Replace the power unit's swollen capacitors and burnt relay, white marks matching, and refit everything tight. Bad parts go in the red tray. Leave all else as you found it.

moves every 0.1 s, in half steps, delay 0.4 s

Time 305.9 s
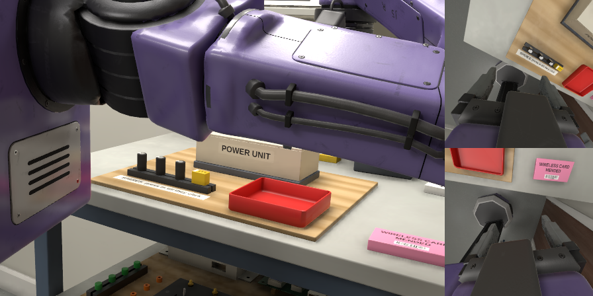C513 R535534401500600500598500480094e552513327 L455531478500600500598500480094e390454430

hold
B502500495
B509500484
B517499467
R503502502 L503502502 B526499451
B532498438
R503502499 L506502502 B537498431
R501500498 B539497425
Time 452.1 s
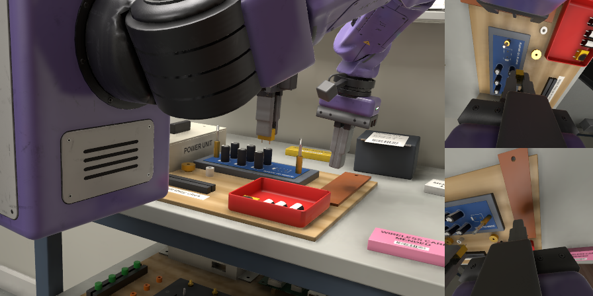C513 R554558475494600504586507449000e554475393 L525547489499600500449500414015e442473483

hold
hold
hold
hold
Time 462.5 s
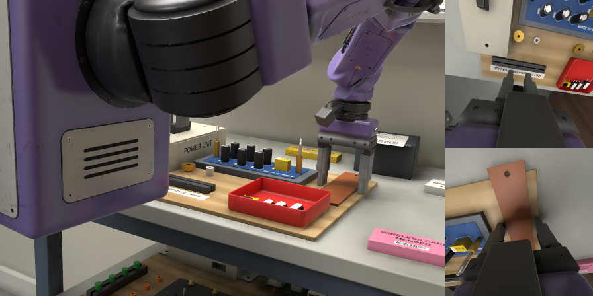C513 R558569479500600500586500449066e550481403 L480543480500600500586500449025e412441469

hold
R502500501
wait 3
R499500502500500500482
hold
hold
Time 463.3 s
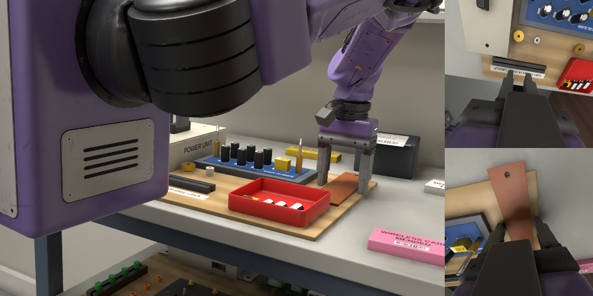C513 R559569480500600500586500449066e550481403 L480543480500600500586500449025e412441469

hold
hold
R501488498
R500474500
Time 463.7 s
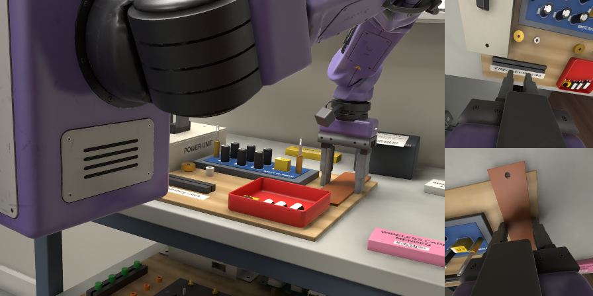C513 R558569480500600500586500449053e550481403 L480543480500600500586500449025e412441469

R500450500e502480487
R498428499e500472486
R498408499500498500500e498464482
R498398499e493460485
R488414506500486500500
R474438513500470500500
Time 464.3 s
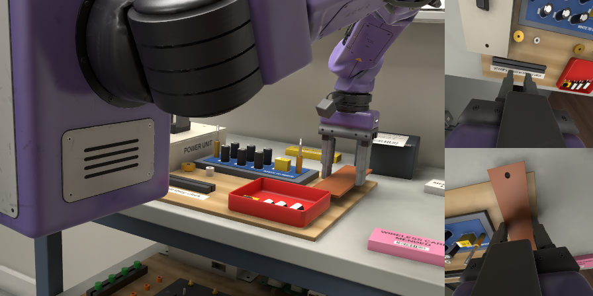C513 R558562480500600500586500449053e550478401 L480543480500600500586500449025e412441469

R455468522498450499500
R446486528498438499500 L500500500
R438498533500430500500
R436500533500426500500e488520528
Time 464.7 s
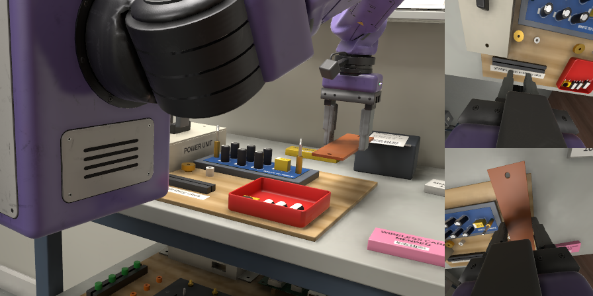C513 R557547481500600501590500456053e549472399 L480543480500600500586500449025e412441469

R434500532500426500500
R434498532500426500500
R434500532500426500500
R434500532502426501500
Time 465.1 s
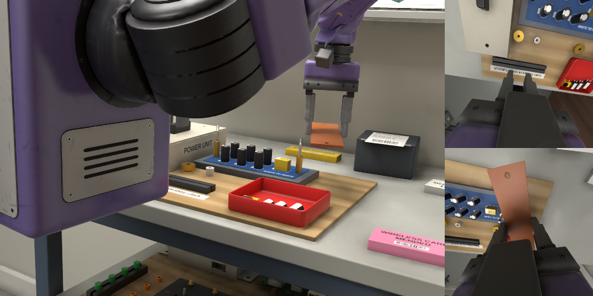C513 R547546486500600500600500495053e546474404 L480543480500600500586500449025e412441469

R436500533502426501500
R436500533500426500500e473528535
R436500533500428500500
R437500532500430500500
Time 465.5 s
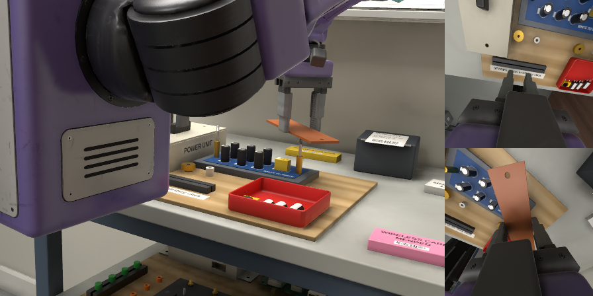C513 R535545492500600500592500539053e542477409 L480543480500600500586500449025e412441469

R448504525500442500500
R463510518500458500500
R480510511500476500500
R492506504
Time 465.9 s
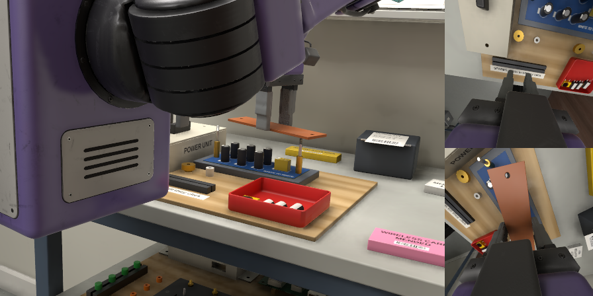C513 R524546498500600500566500575053e537481415 L480543480500600500586500449025e412441469

hold
hold
hold
hold
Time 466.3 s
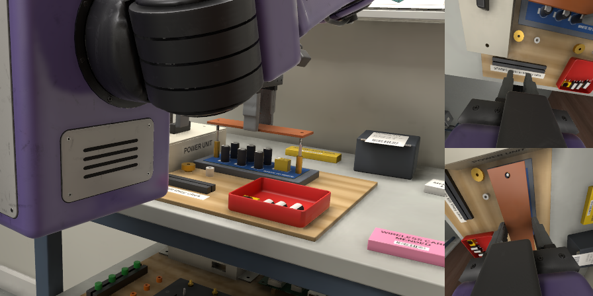C513 R519547500500600500550500586053e534483418 L480543480500600500586500449025e412441469

R501500498
R501504498
R501508498
R498512499
R498512499
R500512500
R500512500502500501500
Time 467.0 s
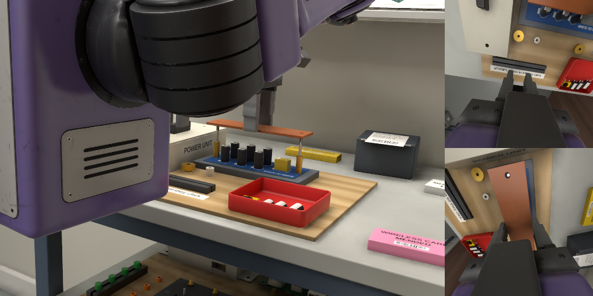C513 R519547500500600500550500586053e534484418 L480543480500600500586500449025e412441469

R500510500
R500510500
R500512500
R500512500
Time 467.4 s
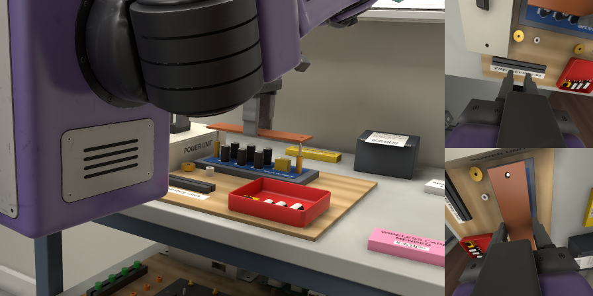C513 R519550500500600500550500586053e535484418 L480543480500600500586500449025e412441469

R500516500
R500500500
hold
hold
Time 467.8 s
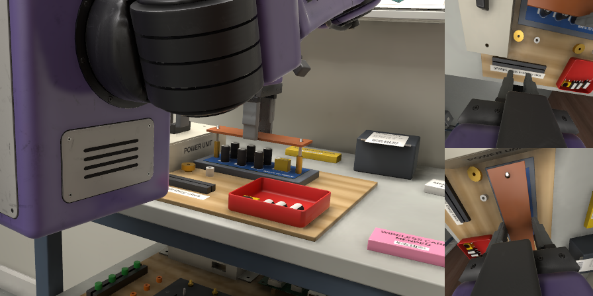C513 R519551500500600501550500586053e535485418 L480543480500600500586500449025e412441469

hold
hold
hold
R498500499
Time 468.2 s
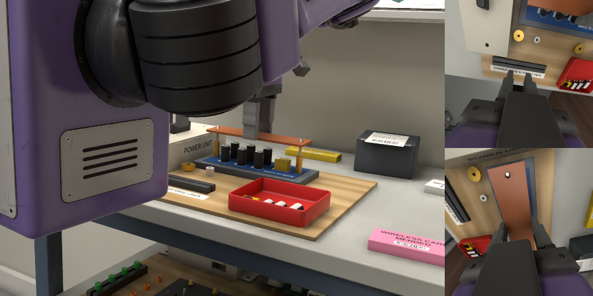C513 R519551500500600500550500586053e535485418 L480544480500600500586500449025e412441469

R497500498
R498502496
R501500496
R505500496
R506500499
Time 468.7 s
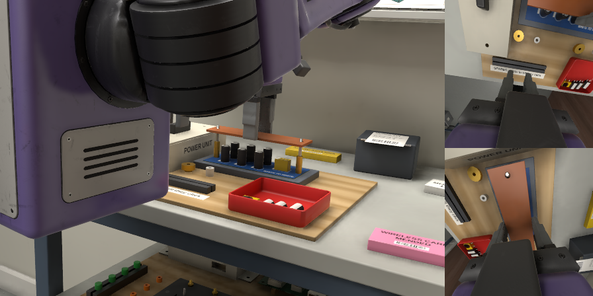C513 R519551500500600500550500586053e535485418 L480543480500600500586500449025e412441469

R505500503
R502500504
R499500504
R496500502
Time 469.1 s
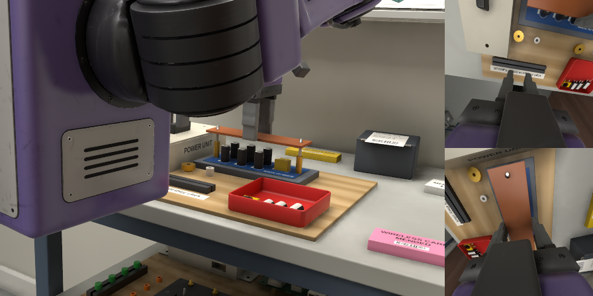C513 R519551500500600501551500586053e535484418 L480543480500600500586500449025e412441469

R496500499
R498500499
R502504497
R502506497
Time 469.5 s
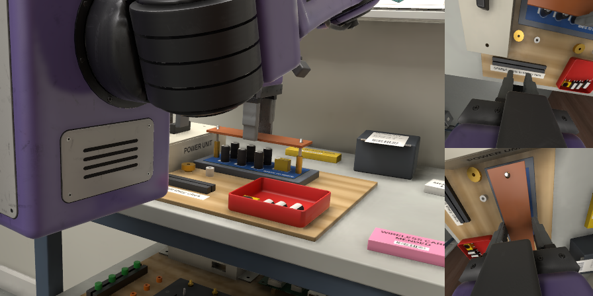C513 R519551500500600500551500586053e535485418 L480543480500600500586500449025e412441469

R501510498
R500510500
R500512500
R500510500
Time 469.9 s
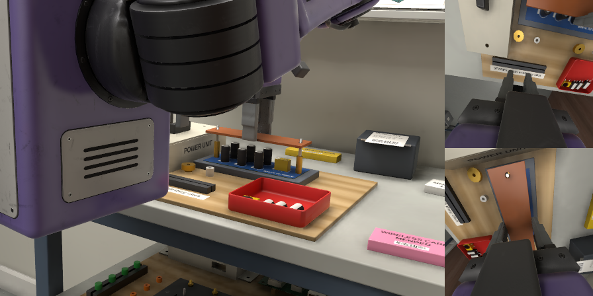C513 R519552500500600500550500586053e535485418 L480543480500600500586500449025e412441469

R500510500
R500510500
R500510500
R500510500
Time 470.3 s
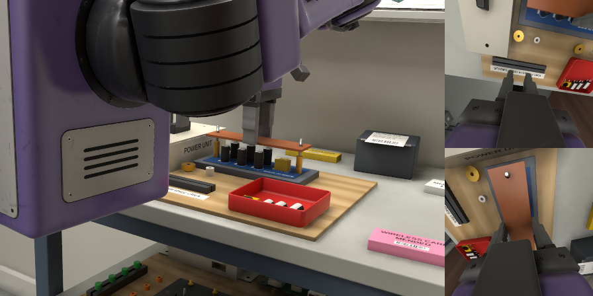C513 R519554500500600500550500586053e535486418 L480543480500600500586500449025e412441469

R500508500
hold
R500502500
hold
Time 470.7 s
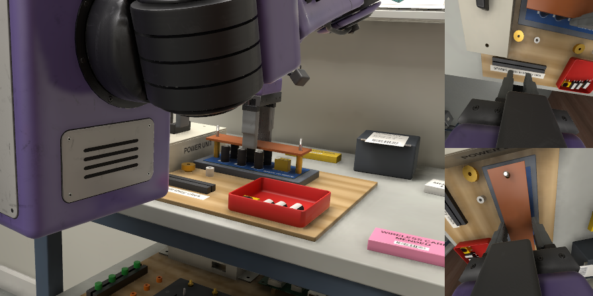C513 R519556500500600500550500586053e535487419 L480543480500600500586500449025e412441469

hold
R500500500500500500510
hold
hold
hold
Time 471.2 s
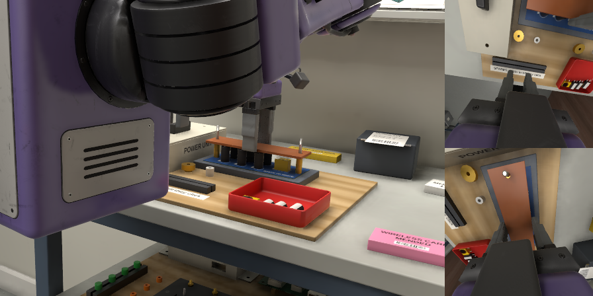C513 R519557500500600500550500586053e535487419 L480543480500600500586500449025e412441469

R498492499
R498480499
R501460498500508500500
R501440498500524500500e497472493
R508434488500546500500e503460485 L507500505
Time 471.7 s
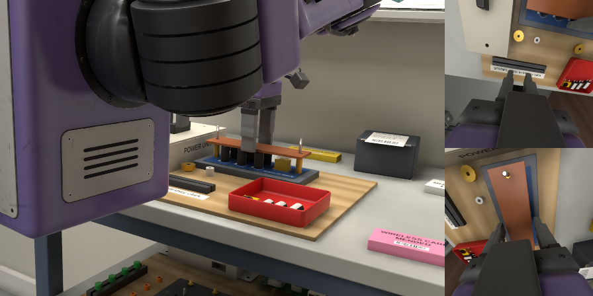C513 R519557500500600500550500586063e535487419 L480543480500600500586500449025e412441469

R516444470500572500500e516450470 L519500511
R530466446500590500500e531440451 L539500525
R541484426500600500500e542438436 L563500539
R549494415499604502500e543440428 L575508547
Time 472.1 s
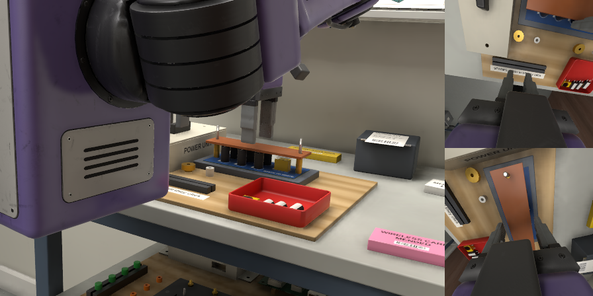C513 R519550500500600500557500582063e535482417 L480543480500600500586500449025e412441469

R553500410499606502500e539442423 L575526547
R552502407499606502500e532444422 L558550535
R551502406497604501500e525446422 L534576521
R545512414497594501500e518458432 L513582509
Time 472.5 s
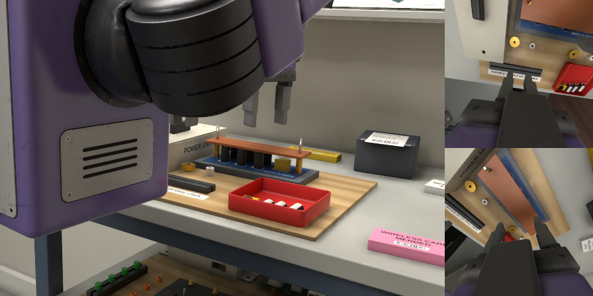C513 R523544492500600501587499549063e539474411 L486543484499600500586500449025e416444471

R537530429497578501500 L502570504
R527556451498556499500 L500546500
R515576474500530500500
R505578489500512500500
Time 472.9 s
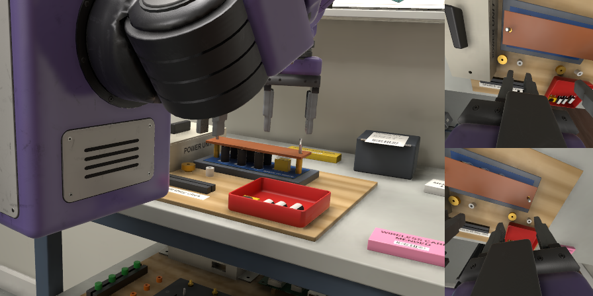C513 R533544475500600501598500479063e546462394 L497553490499600500586501449025e429453476

R501564498e509528518
R500540500
R500520500
R500506500
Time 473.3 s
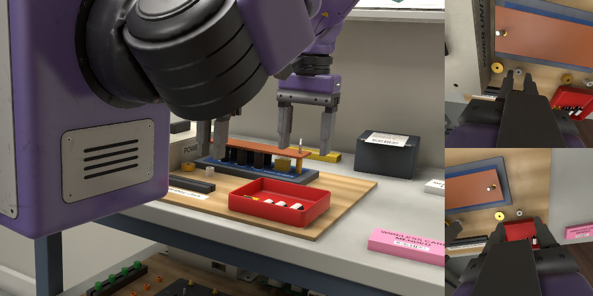C513 R538553467500600500586500450063e547462392 L497561490499600500586501449025e431455477

hold
hold
hold
hold
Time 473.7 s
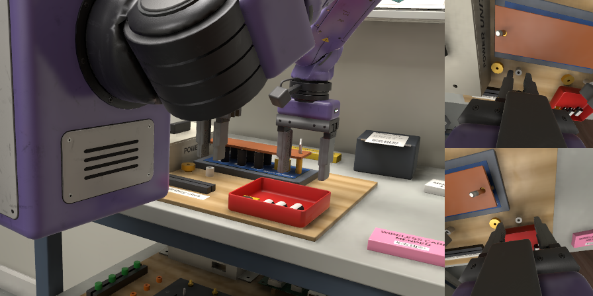C513 R538560467500600500586500449063e548465393 L497561490500600500586500449025e431455477

hold
R500508500500500500463 L500508500
R500518500 L500518500
R499532502 L499532502
R499538502 L499540502
R499538502 L500538500
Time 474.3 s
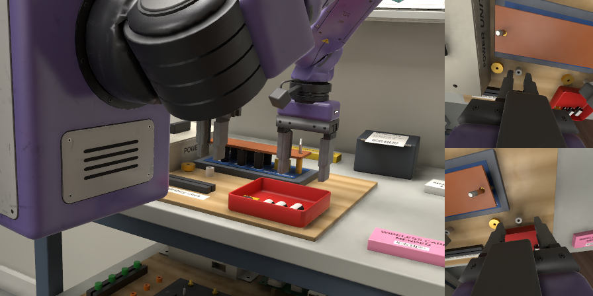C513 R538561466500600500586500449062e548465393 L497561490500600500586500449025e431455477

R500530500 L500530500
R500516500 L498516499
hold
L498502499
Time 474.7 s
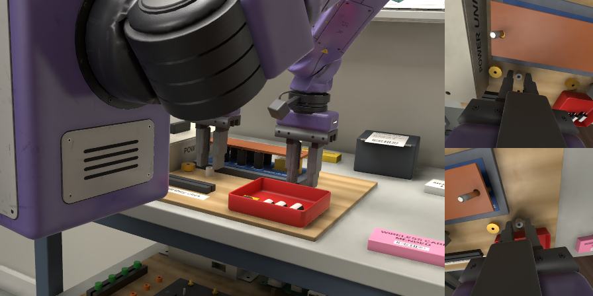C513 R537567467500600500586500449026e548468396 L497567491499600500586501449025e434458478

L500500500
R500500500
hold
hold
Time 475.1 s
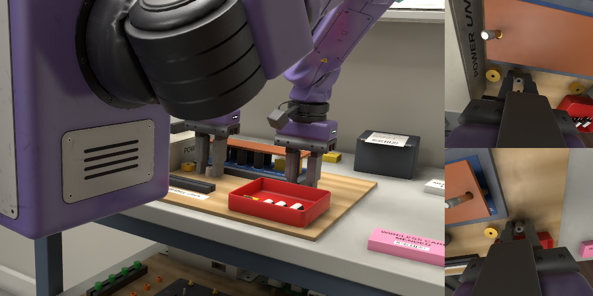C513 R537569467500600500586500449026e548468397 L497569490500600500586500449025e435459478

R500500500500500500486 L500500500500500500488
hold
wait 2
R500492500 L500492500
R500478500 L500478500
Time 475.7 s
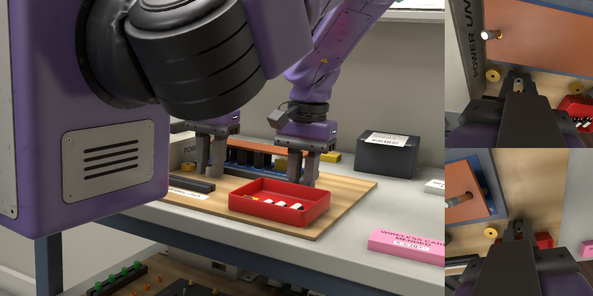C513 R537569467500600500586500449015e548468397 L497569491500600500586500449015e435459478

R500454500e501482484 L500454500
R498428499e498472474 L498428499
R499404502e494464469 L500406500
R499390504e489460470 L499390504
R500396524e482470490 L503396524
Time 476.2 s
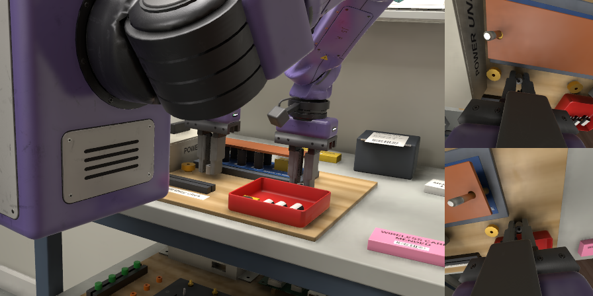C513 R538567467500600500586500449015e548468396 L497567491499600500586500449015e434459478

R502422553e477490523 L506420551
R505454581e471514556 L510452577
R508478598e468532575 L510478597
R508492593 L509492592
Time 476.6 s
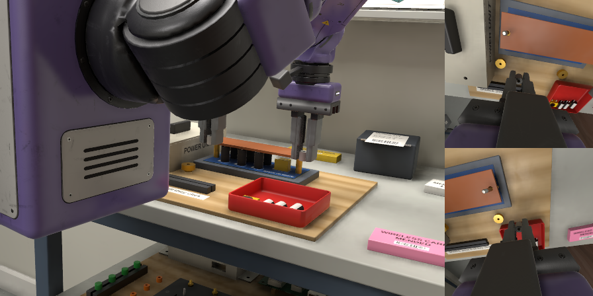C513 R538548468500600501586500449015e546461391 L497548492500600500586500449015e427451475

R504496571 L507496571
R501496544 L505496542
R501498520
L501500506
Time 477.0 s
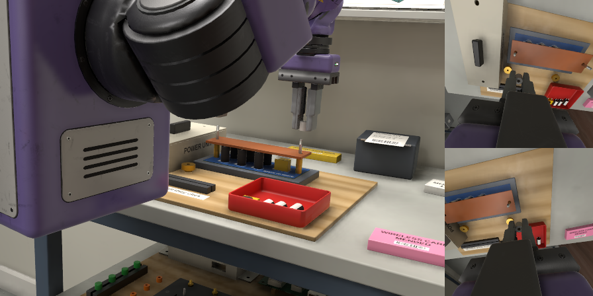C513 R539542481500600500586500450015e543463398 L499542504500600500586500449015e426453478

R502500501
hold
hold
L500498500
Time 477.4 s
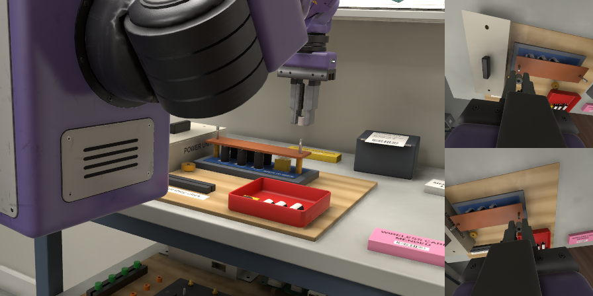C513 R539541488500600500586500450015e539467407 L499541512499600500586500449015e427457481

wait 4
R500504500 L500504500
R500508500 L500508500
R500512500 L500512500
R500514500 L500514500
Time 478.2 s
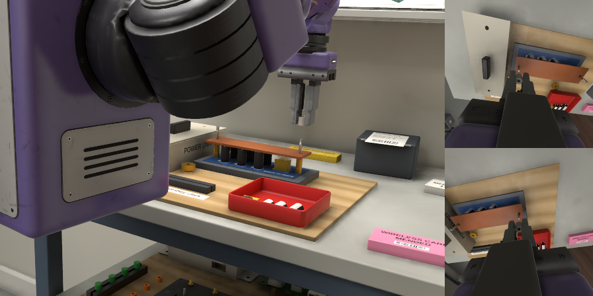C513 R539541488500600500586500449015e539467407 L500542512500600500586500449015e428457481

R500514500 L500514500
R500514500 L500514500
R500512500 L500512500
R500512500 L500512500
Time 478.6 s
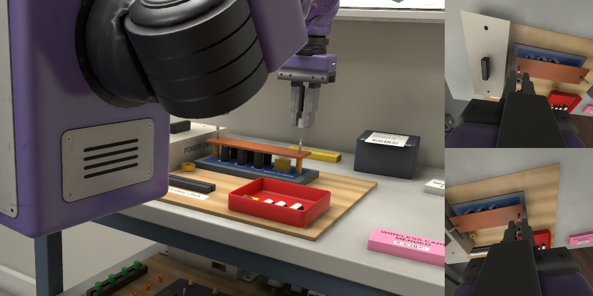C513 R539543489500600500586500449015e539468407 L500543512499600500586500449015e428457481

R500512500 L500512500
R498512499 L500514500e500508507
R498512499 L500514500
R500512500 L500512500
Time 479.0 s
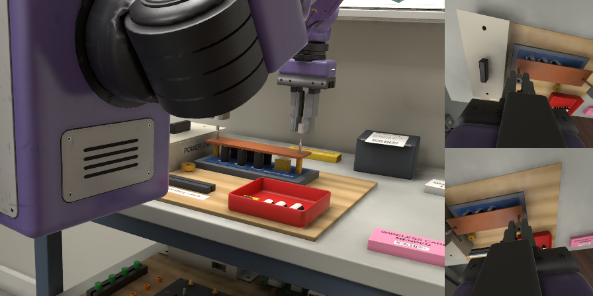C513 R539545489500600500586500449015e539469407 L500545512500600500586500449015e428458482

R500512500 L498512499
R500512500 L498512499
R500512500 L500514500
R500514500 L500514500
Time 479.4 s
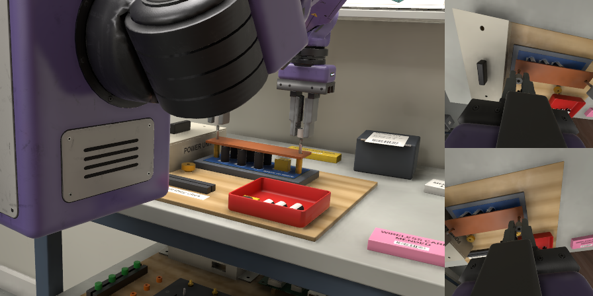C513 R539547489500600500586500449015e539469408 L500548512499600500586500449015e429459483

R500514500 L500512500
R500512500 L500512500
R500512500 L500512500
R500500500 L500500500
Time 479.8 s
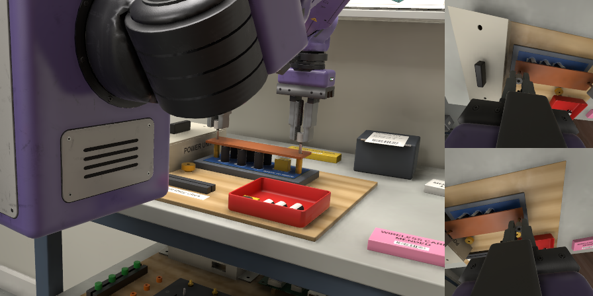C513 R539550489500600500586500449015e539470408 L500550512499600500586500449015e429460483

hold
hold
hold
hold
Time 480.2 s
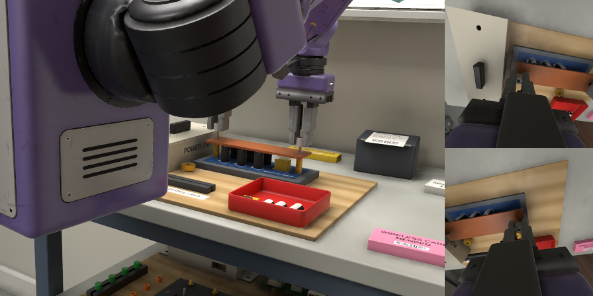C513 R539552488500600500586500450015e539471409 L500551512500600500586500449015e430461483

hold
hold
R500502500 L503500499
R500506500 L506500499
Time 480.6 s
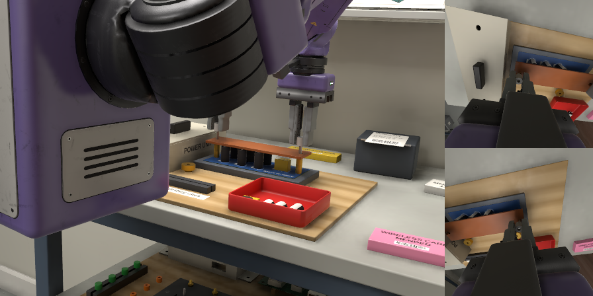C513 R539551489500600500586500450015e539471408 L500551512499600500586500449015e430460483

R500510500 L504500501
R503512499 L502502504
R503512499 L499502504
R502512501 L495502504
R500512500 L494502501
R500512500 L497502498
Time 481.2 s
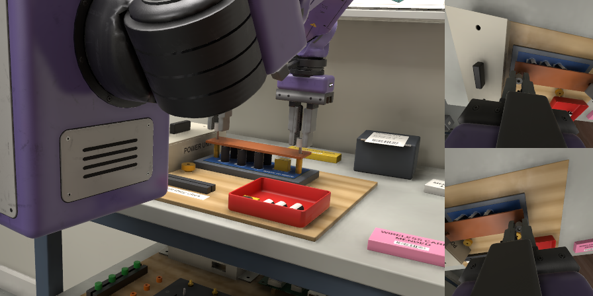C513 R539552489500600500586500449015e539471409 L500551512499600500586501449015e430461483

L498500496
R500504500 L503500495
L502500497
L502502501
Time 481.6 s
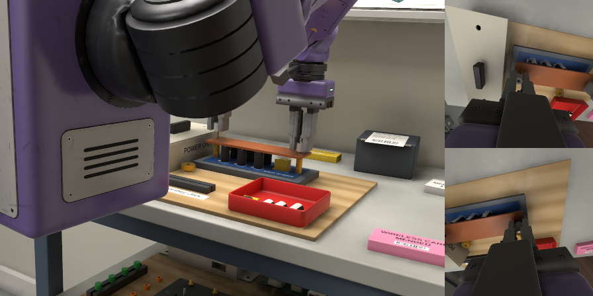C513 R539555489500600500586500449015e539472409 L499551512500600500586500449015e429460483

L501504503
L501508503500498500500
L500510500
L500510500
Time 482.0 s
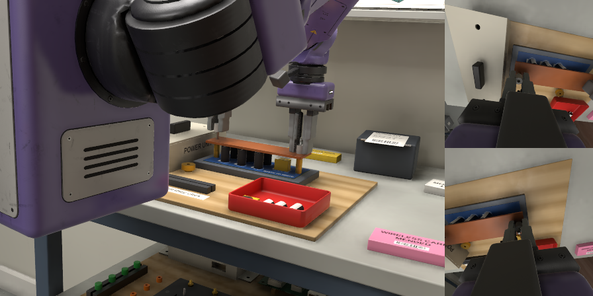C513 R539555489500600500586500449015e539472409 L500551512500600500586500449015e430460483

L500510500
L500510500
L500512500
L500512500
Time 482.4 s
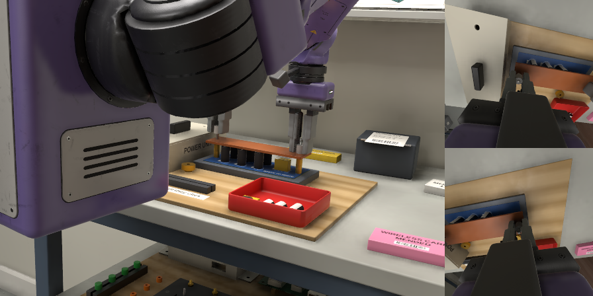C513 R539555489500600500586500449015e539472409 L500553512499600500586501450015e430461483

hold
hold
hold
R500500500500500500510 L500500500500500500515
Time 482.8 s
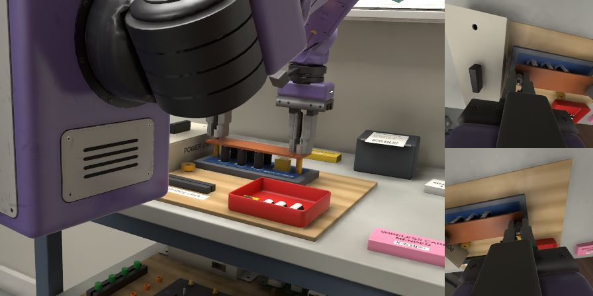C513 R539555489500600500586500449015e539472409 L500555512500600500586500450015e431462483

hold
hold
hold
hold
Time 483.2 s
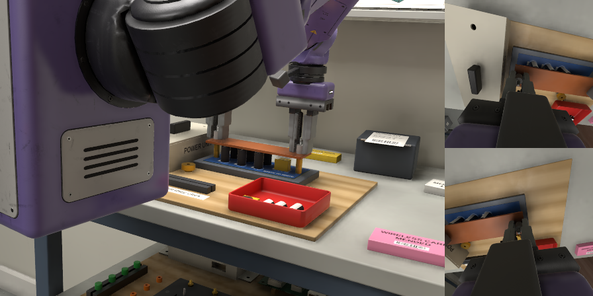C513 R539555489500600500586500449025e539472409 L500555512499600500586501450020e431462483

R500488500 L500490500
R500474500 L500478500
R500454500 L500460500
R499440497 L498444499
R503442482 L488444499
R507458461 L474454499
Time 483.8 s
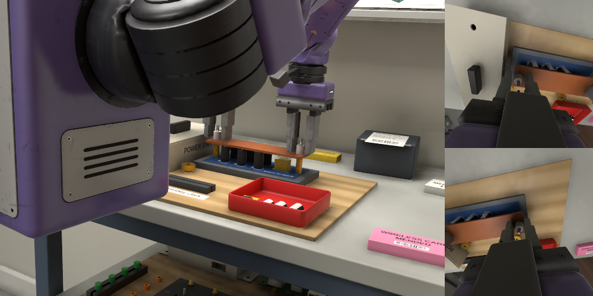C513 R539554489500600500586500450025e539471409 L500555512499600500586501450030e431461483

R513480429e532464437 L447474500e447472502
R518492403e544462416 L424488501
R521498388e546464403 L408496502
R520498390e537468404 L407498501
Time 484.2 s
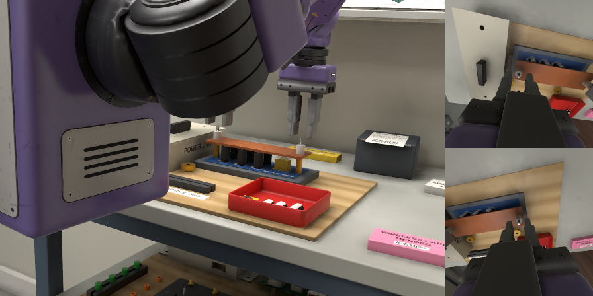C513 R540545487500600500586500449025e539466405 L499546512500600500586500450030e427457481

R516500407e529476420 L421498501
R512500430e519486440 L441500501
R509502460 L466500500
hold
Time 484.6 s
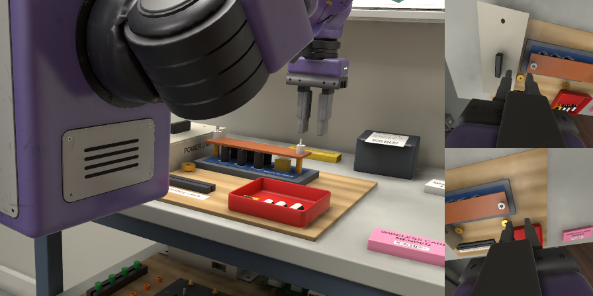C513 R543543471500600501586500449025e546460389 L486543512500600500586500450030e415452482

hold
hold
hold
L498500499
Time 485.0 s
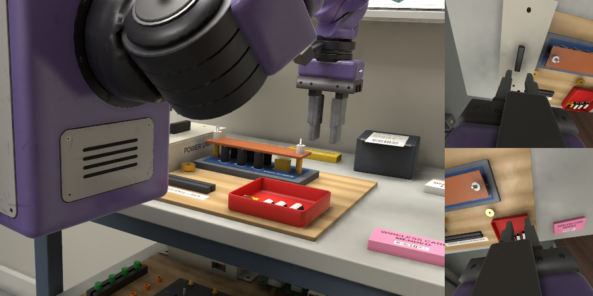C513 R544543459500600501586500449025e549458381 L476543513500600500586500450030e408450482

hold
hold
hold
L506506512
L513514524
